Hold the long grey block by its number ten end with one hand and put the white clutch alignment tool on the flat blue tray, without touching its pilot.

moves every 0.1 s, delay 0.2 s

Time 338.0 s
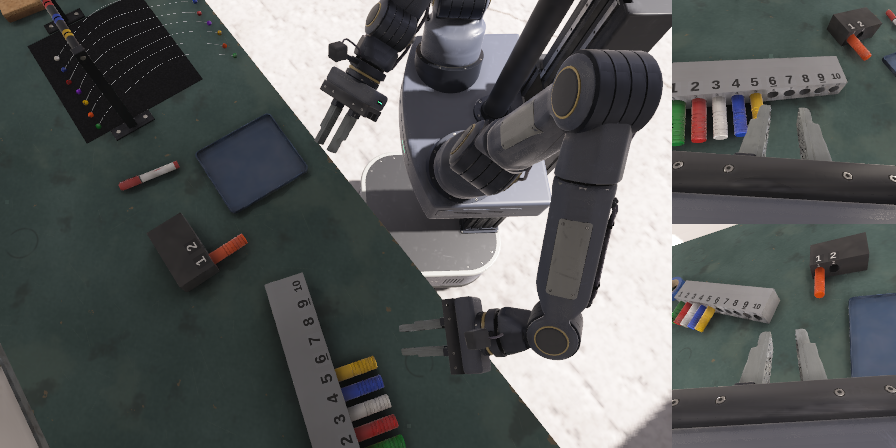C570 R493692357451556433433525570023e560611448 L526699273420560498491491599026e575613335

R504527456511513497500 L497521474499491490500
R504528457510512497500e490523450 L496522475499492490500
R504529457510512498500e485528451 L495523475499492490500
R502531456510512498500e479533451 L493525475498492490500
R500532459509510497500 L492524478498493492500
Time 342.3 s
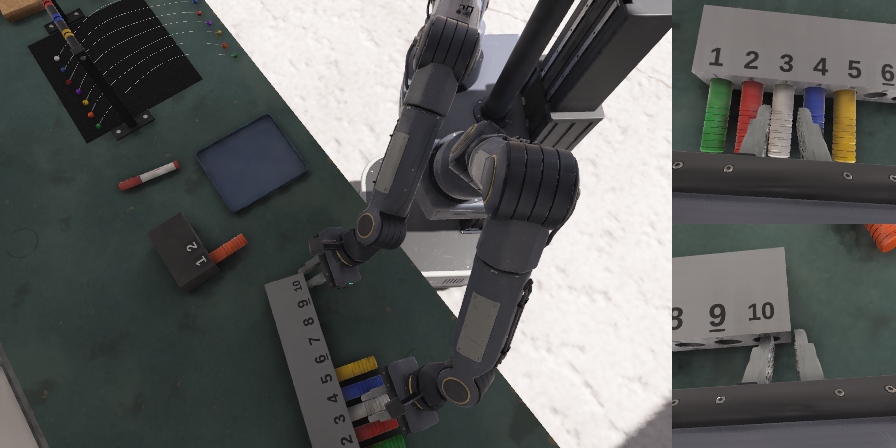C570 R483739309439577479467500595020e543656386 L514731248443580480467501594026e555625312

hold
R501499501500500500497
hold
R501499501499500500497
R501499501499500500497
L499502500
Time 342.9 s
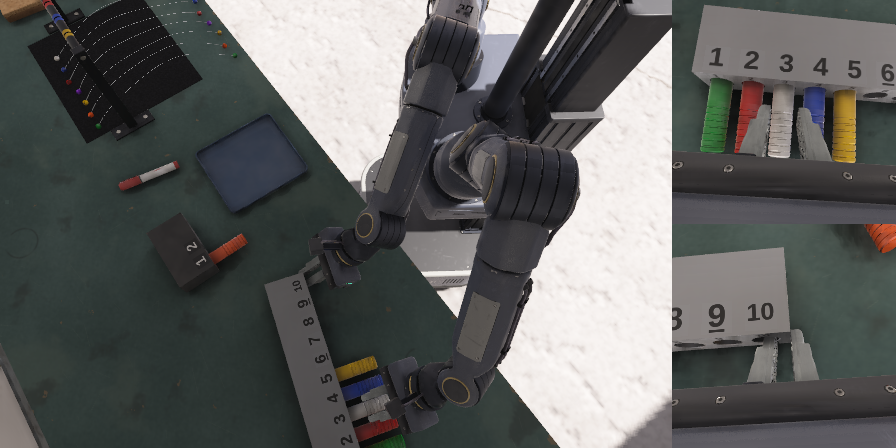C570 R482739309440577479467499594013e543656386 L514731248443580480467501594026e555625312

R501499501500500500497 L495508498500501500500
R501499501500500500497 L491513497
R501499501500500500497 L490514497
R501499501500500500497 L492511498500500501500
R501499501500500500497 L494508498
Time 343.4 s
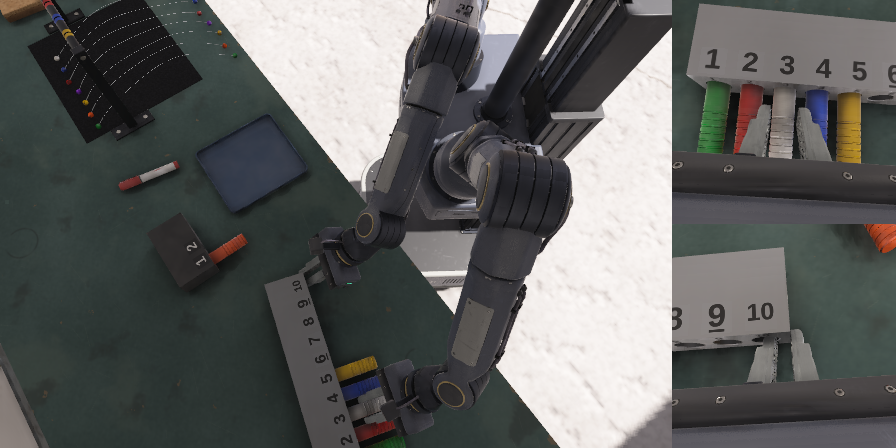C570 R482739309439577479467500594013e543656386 L512734247443580480468500595026e553627309

R501499501499500500497 L497505499
R501499501499500500497 L499501500500500500500
hold
hold
R501499501500501500497
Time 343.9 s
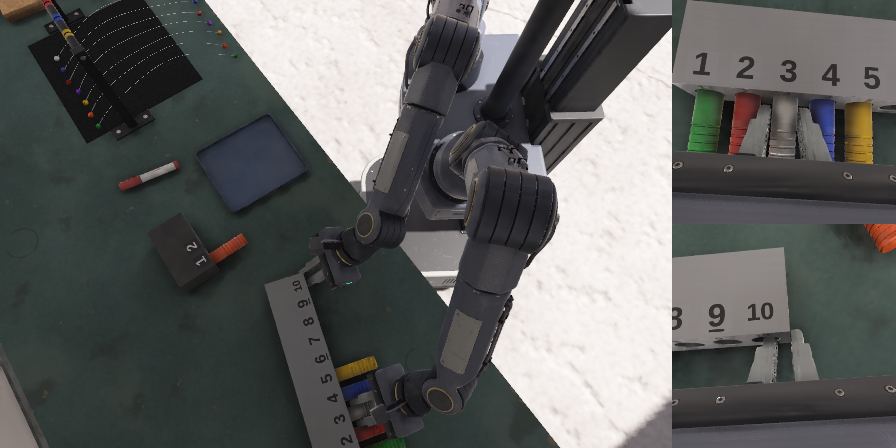C570 R482739309439577479467500594013e543656386 L509738246443580480468500595026e551630306

R501499501500501500497
R501499501500500500497
R501499501500500500497 L501499501500500500474
R501499501500500500497
R501499501499500500497
R501499501499500500497
hold
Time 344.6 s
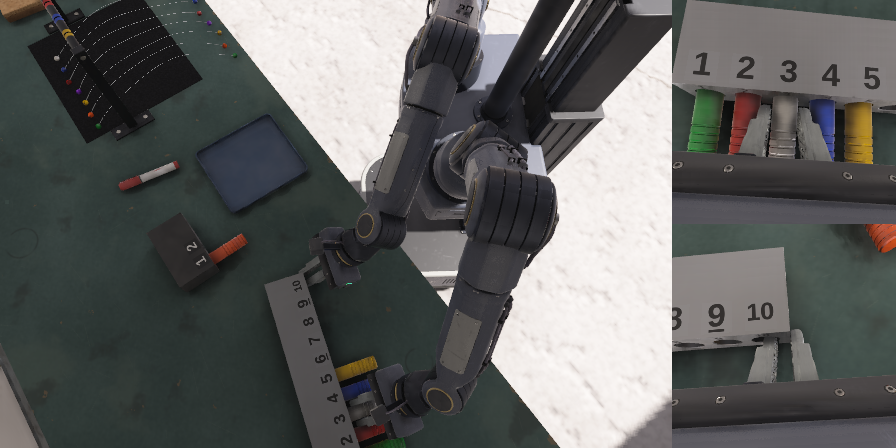C570 R482739309439577480467499595013e543656386 L509738246443580481468500595026e550630306

R501499501500500500497
R501499501500500500497 L504499502
R501499501500500500497 L509499504
R501499501500500500497 L516499506
R501499501500500500497 L521499508
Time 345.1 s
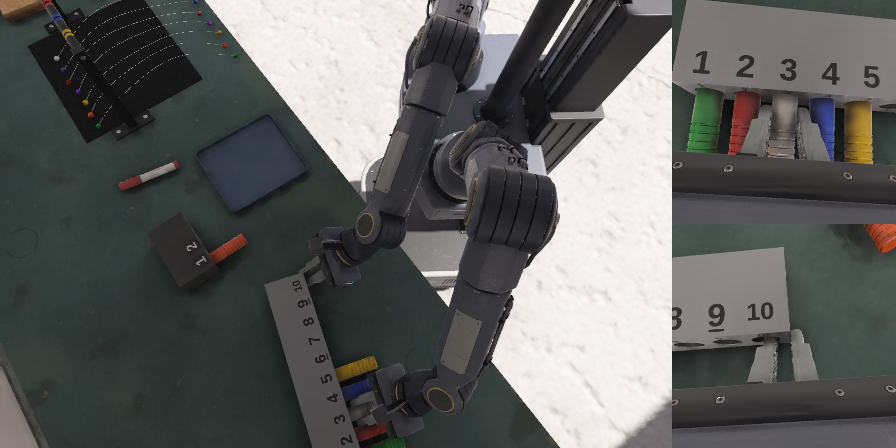C570 R482739309439577479467500594013e543656386 L510738246443580481468500595024e551630306

R501499501499500500497 L525499509
R501499501499500500497 L526499510
L528499510
L530499511
L527495509
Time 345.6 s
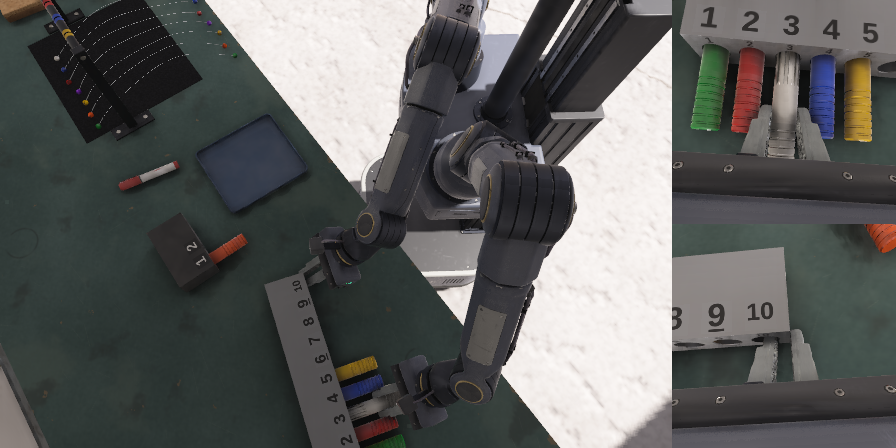C570 R483739309439577479467500594013e543656386 L521738250443580480467500595024e555628308

R501499501500500500497 L524487509
L517477507
L511466506
R501499501500500500497 L504458506500502500500
L499452509500504500500
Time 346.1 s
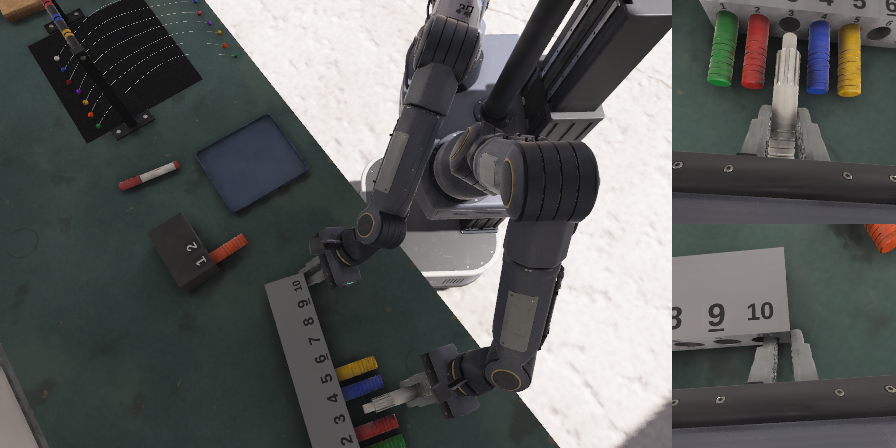C570 R483739309439577479467499594013e543656386 L532732254443580480467500595024e560624312

L495448513500506500500
L493447515500508500500
L491445517500509500500
L489444519500509500500
L487447522500509500500
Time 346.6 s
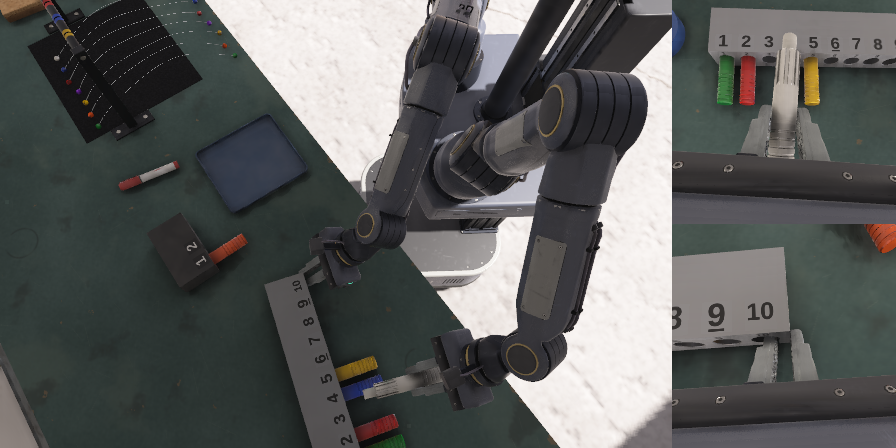C570 R483739309439577479467499594013e543656386 L531707259442580486477500597024e571615330

L484448526500510500500
L482451531500511500500
L479455535500511501500
L475463539501512501500
L472472543501512500500
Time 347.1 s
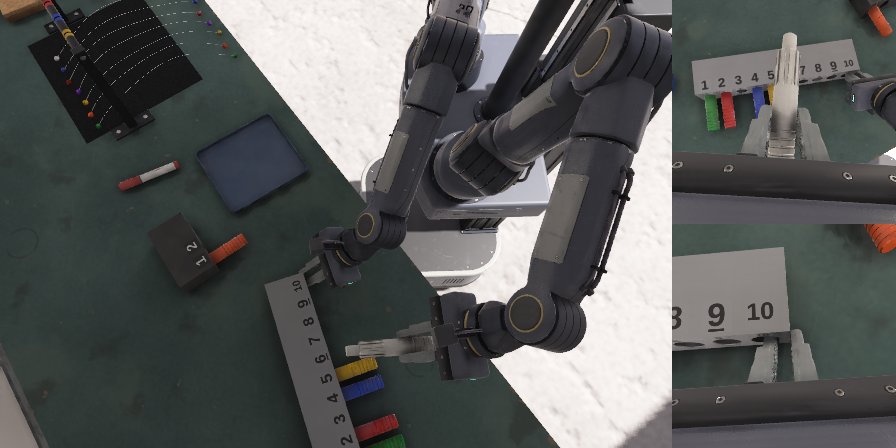C570 R483739309439577479467499594013e543656386 L523681272441580496494501600024e583612345

L470480547500512500500
L468489550500512500500
L467495551500513501500
L467498552500513501500
L468498550500513501500
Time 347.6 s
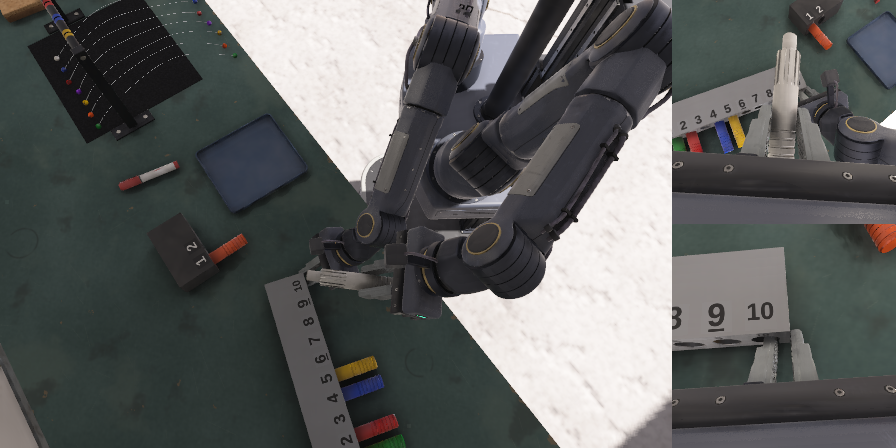C570 R483739309439577479467499594013e543656386 L507670295441580508515500599024e590613351

L467499551500513500500
L467499551501513500500
L468499551501512500500
L468499551500513500500
L468499551500513501500
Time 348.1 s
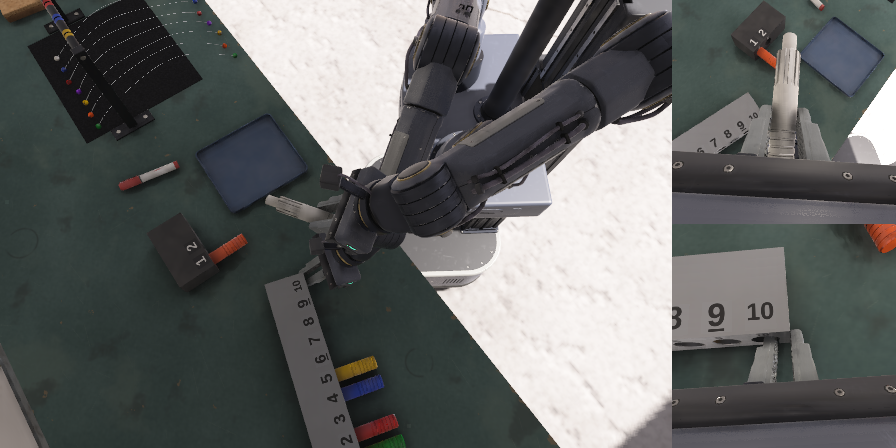C570 R483739309439577479467499594013e543656386 L490670320445580522536500593024e591614347

L467499551500512501500
L468498551500512501500
L469499549500512500500
L468500550501511500500
L468507549501511500500
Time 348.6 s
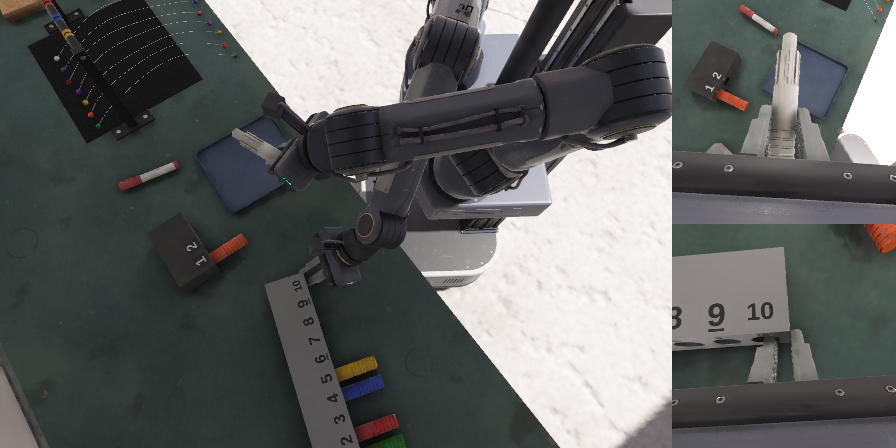C570 R483739309439577479467499594013e543656386 L473670345451581533556500583024e581614336

L471516546500511501500
L475528540500510501500
L480539534500510501500
L486547525500509500500e460516485
L491552518500509500500e463517485
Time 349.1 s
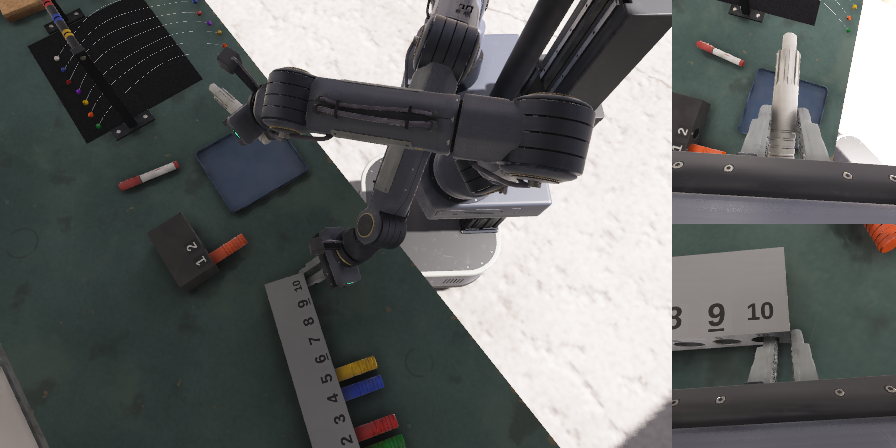C570 R483739309439577479467499594013e543656386 L457679368458581542571500571024e559618323

L494556511500508500500e465519486
L497558507500508501500e468520487
L499558505500506500500e470521488
L500557503500503500500e470521490
L500553503e472521492
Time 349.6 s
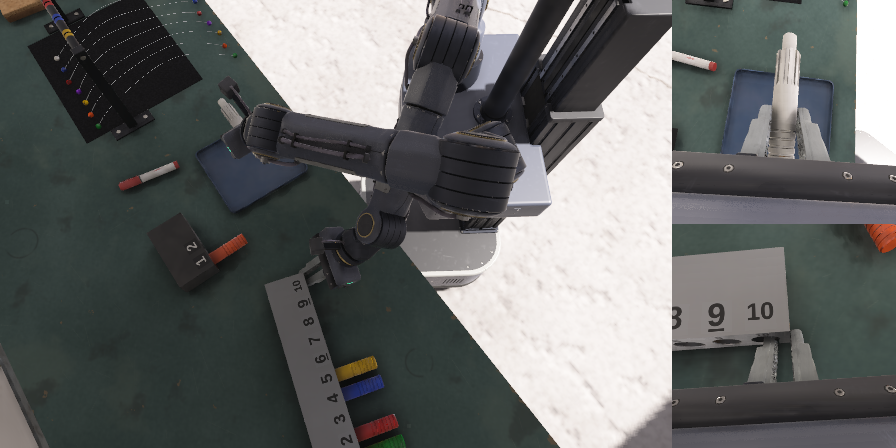C570 R483739309439577479467499594013e543656386 L453707375465580548581500559024e540627316

L500550503
L500541503
L500532502
L501521501
L501509501
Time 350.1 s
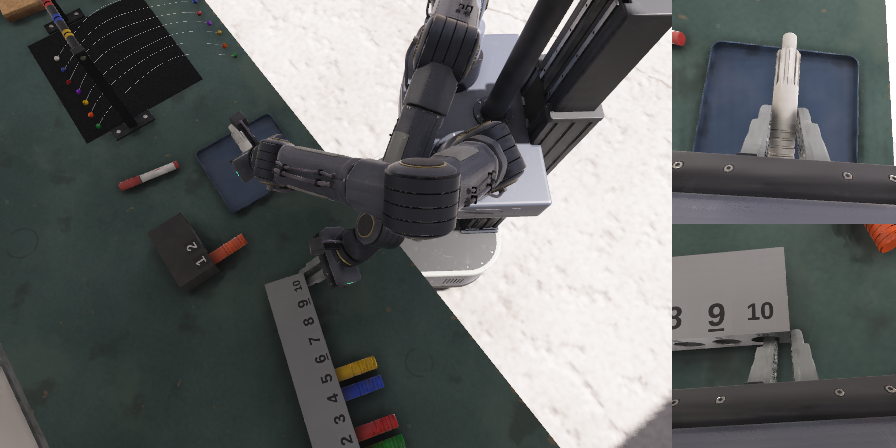C570 R483739309439577479467499594013e543656386 L452732376466580549582499558024e526637313

hold
hold
L501499501
L501501501
L501504501
L501505501
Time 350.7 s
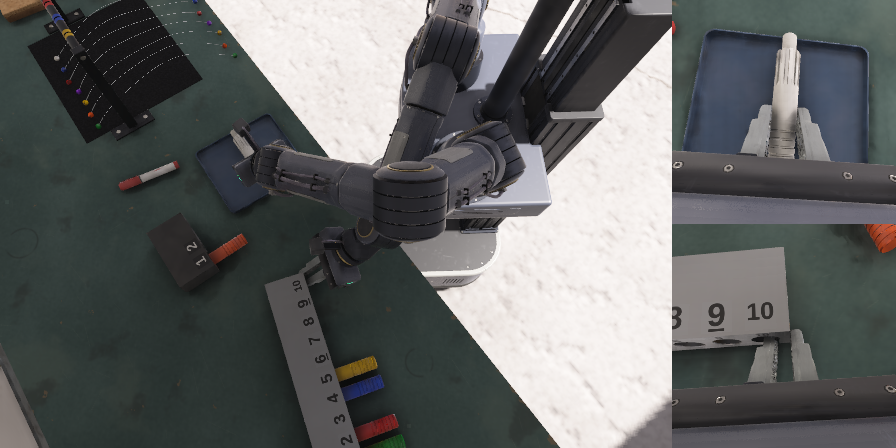C570 R483739309439577479467499594013e543656386 L452736377466580549582500558024e523640313

L501505501
L501505501
L501505501
L501504500
L501504500
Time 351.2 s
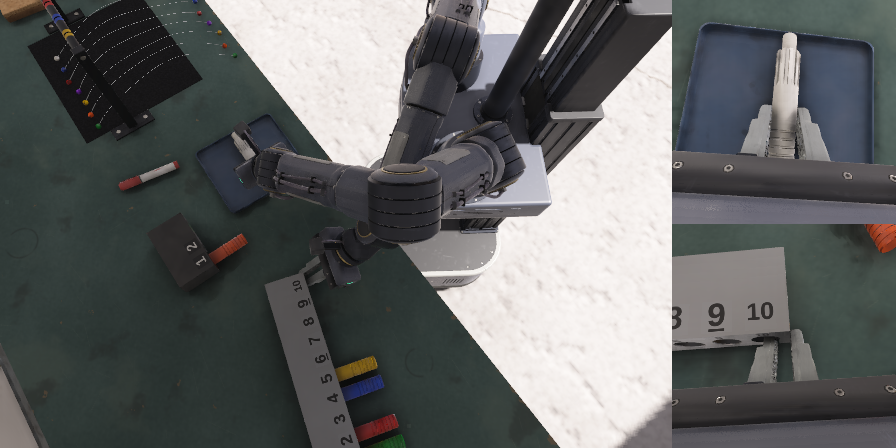C570 R483739309439577479467499594013e543656386 L452739377466580549582500558024e521641313

hold
L501499501
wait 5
L501499501500500500524
hold
hold
hold
hold
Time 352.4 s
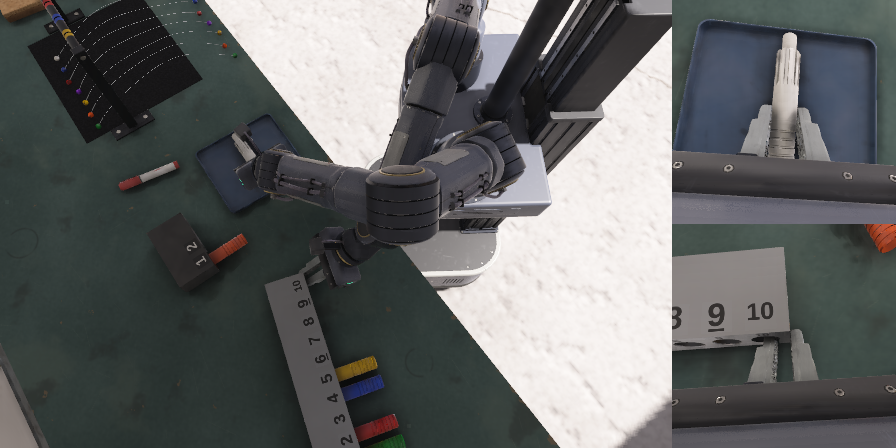C570 R483739309439577479467499594013e543656386 L452740377466580549582499558024e520642312

hold
L501498500
L505490495
L508480490
L507468490
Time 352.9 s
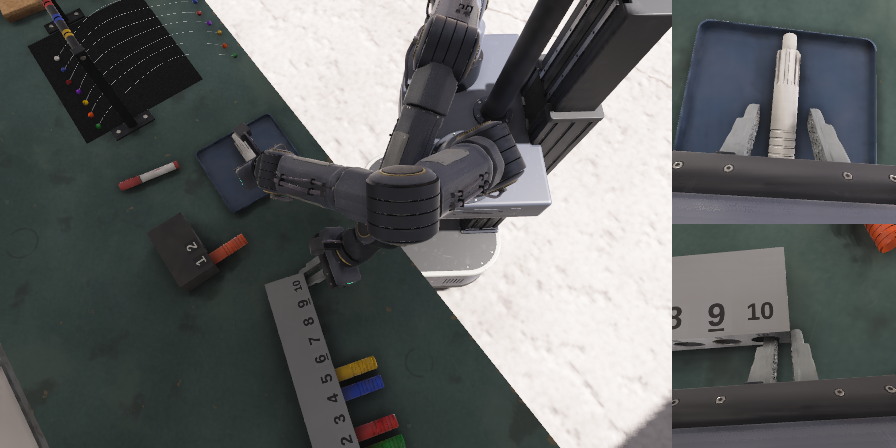C570 R483739309439577479467499594013e543656386 L453740376466580549582499558048e521642312

L504459495
L498457503
L493458509
L492466511
L493472509e504495505
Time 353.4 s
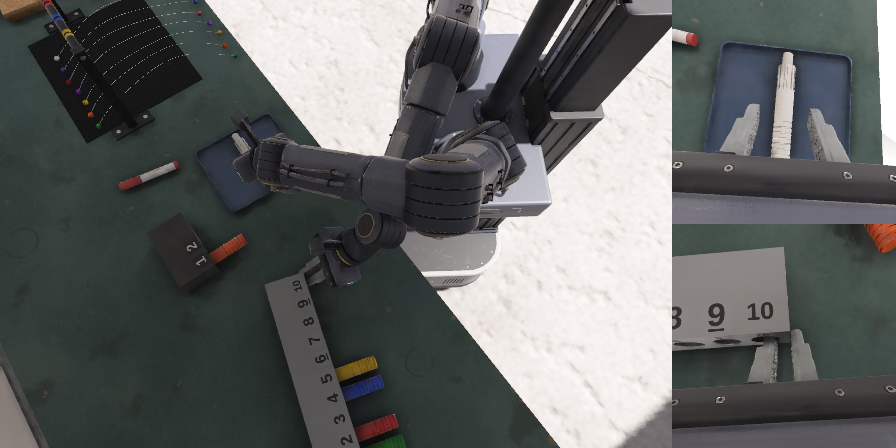C570 R483739309439577479467499594013e543656386 L454722374466580549582500558048e532634312

L497483505
hold
hold
hold
hold
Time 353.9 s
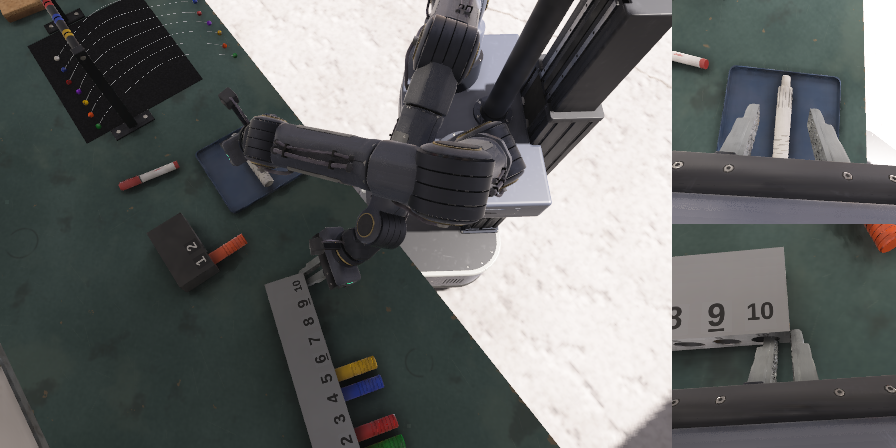C570 R483739309439577479467499594013e543656386 L451712376466580549582499558048e534631315

hold
R501499501500500500510
hold
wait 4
R504495502
R510488504
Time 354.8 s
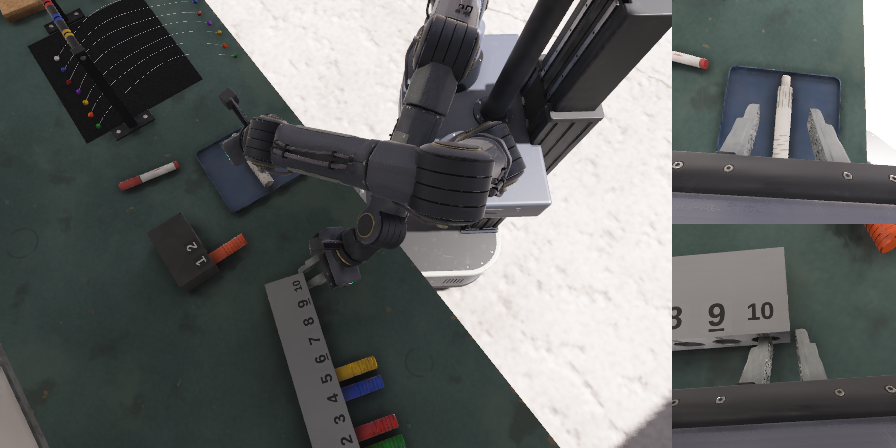C570 R483739309439577479467499594023e543656386 L451712376466580549582499558048e534631315

R514479508
R514473513
R508472518
R501472522
R497475522
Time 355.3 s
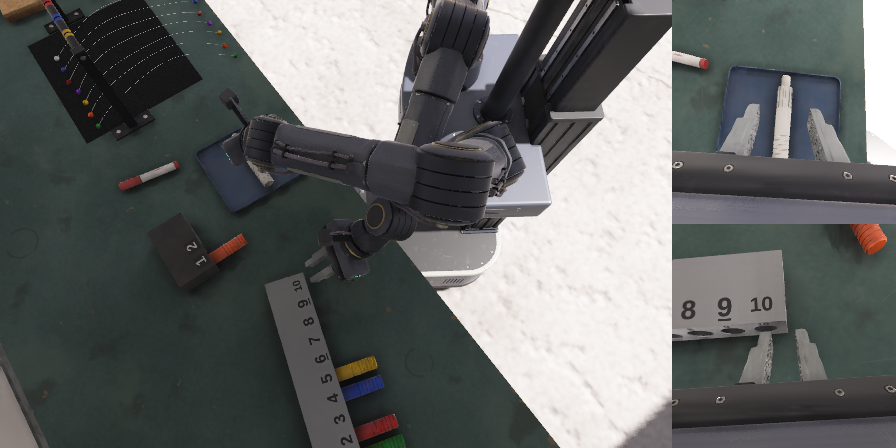C570 R487732312439577479467499594023e546649389 L451712376466580549582499558048e534631315

R497480520
R498486514
hold
R500498502
hold
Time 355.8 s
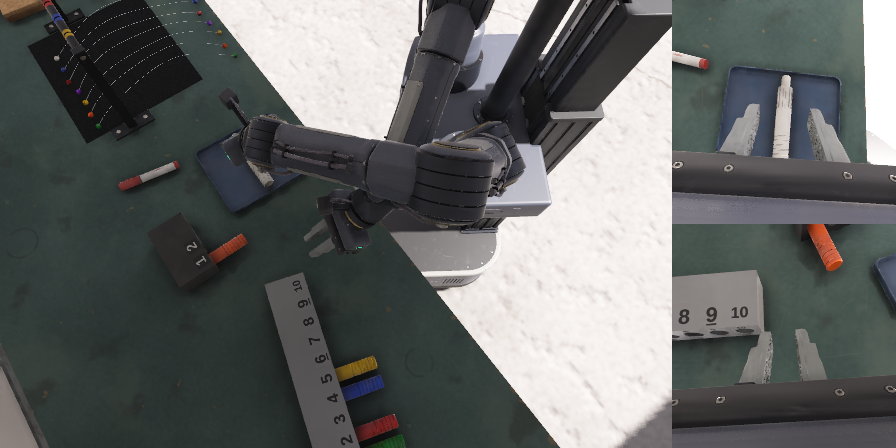C570 R486720322439577479467500594023e547638398 L451712376466580549582499558048e534631315

hold
hold
hold
hold
hold
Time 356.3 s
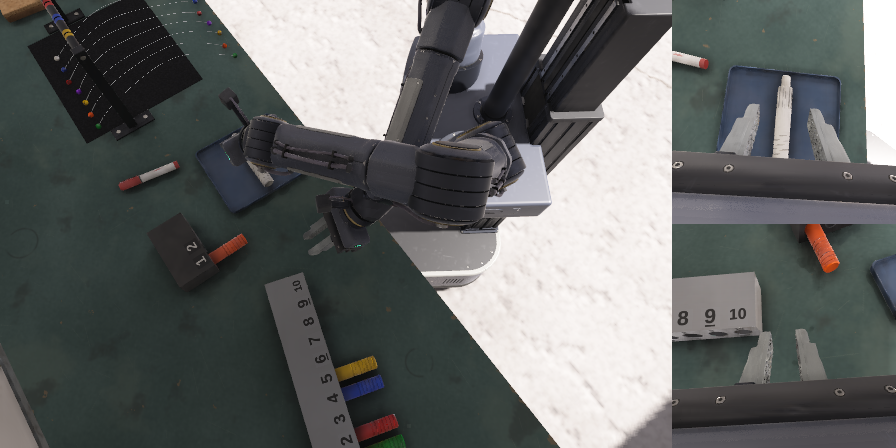C570 R486720322439577479467499594023e546638399 L451712376466580549582499558048e534631315

hold
hold
hold
hold
hold
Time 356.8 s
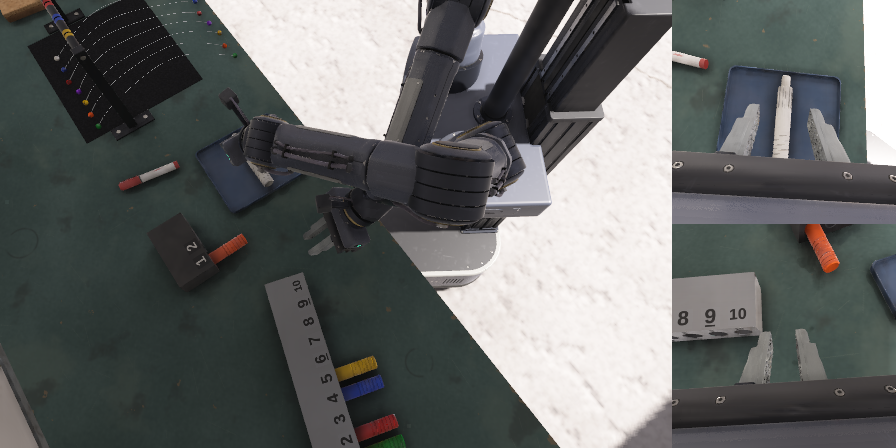C570 R486720322439577479467499594023e546638399 L451712376466580549582499558048e534631315

done
